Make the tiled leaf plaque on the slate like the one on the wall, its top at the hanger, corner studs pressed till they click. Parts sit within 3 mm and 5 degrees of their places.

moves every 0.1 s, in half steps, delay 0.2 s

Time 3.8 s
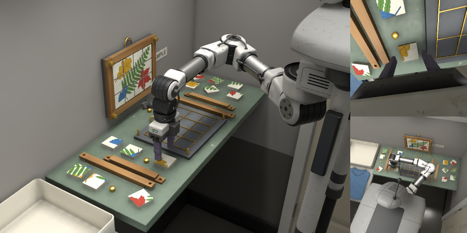C532 R494699509499600501549500587066e551638579

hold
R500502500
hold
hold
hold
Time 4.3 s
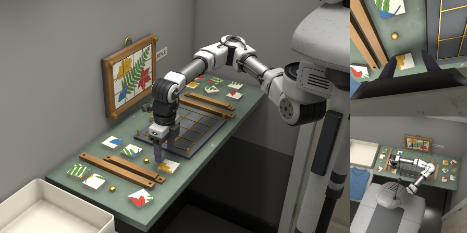C532 R494701509499600501549500587066e551638579

R507498486498498500500
R515496471500494500500
R518496463500492500500
R516498465500492500500
R511502477
R506504492
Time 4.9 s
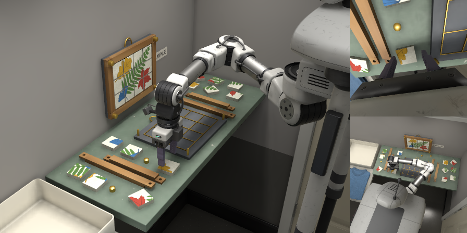C532 R497700503499600500545500589066e548638578

hold
R500502500
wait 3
R498510500
R496518500
R498524500
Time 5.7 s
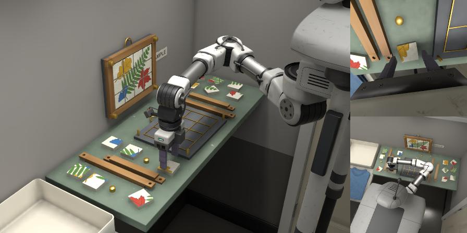C532 R497701502499600500545500590066e547638578

R500524500
R500520500
R500512500
R500506500
hold
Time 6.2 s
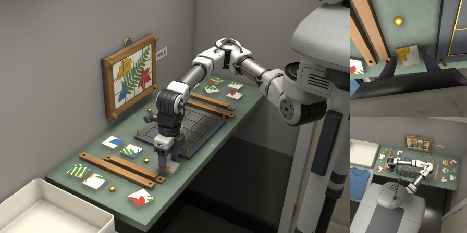C532 R497706502499600500545500590066e547641577

hold
R500500500500500500477
hold
hold
hold
hold
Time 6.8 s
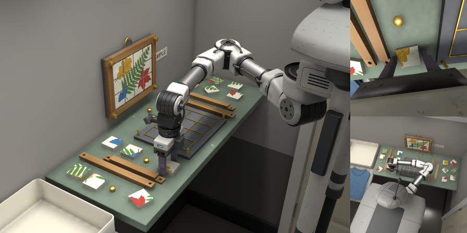C532 R497707502499600500545500590053e547641578

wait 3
R500488500
R500474502500502500500
R500452506500508500500
R498436510500520498500
R493446522500544498500
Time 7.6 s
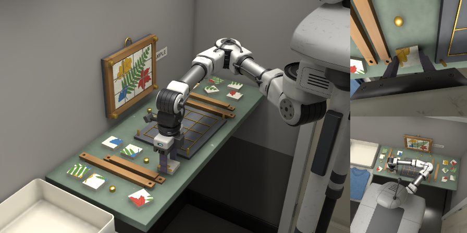C532 R497703502499600500545500589053e548638578

R489470532500568498500
R488490543500586500500
R488496545500592500500
R488498547500594500500
R486500547500594500500
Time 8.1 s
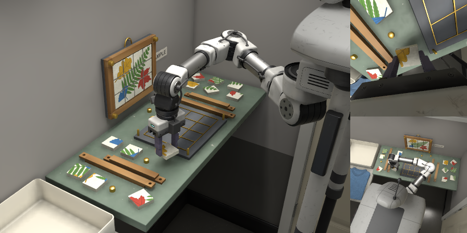C532 R495694510500600500584500555053e553632580

R486500547500596500500
R486500547500596500500
R488500547500596498500
R488500545500594498500e518492505
R486500545500596500500e518492505
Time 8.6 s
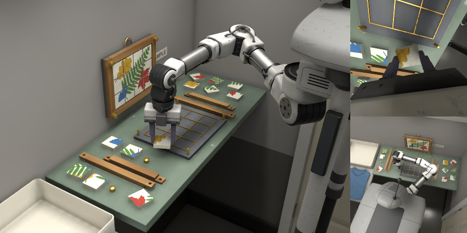C532 R492694522500600500597500474053e559629582

R486500547502596500500e516490503
R488498547502596500500
R488500547500594500500
R486500545500594500500
R486500547500596500500
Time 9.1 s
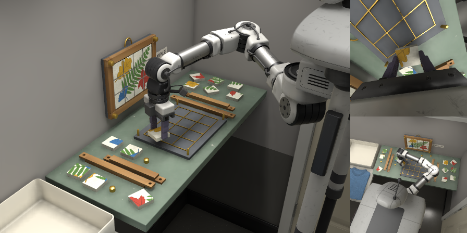C532 R488694534500600500538500407053e564626583

R486498545500596498500
R488500545500592500500
R488506537500576500500
R493514528500556500500
R497516514500532500500
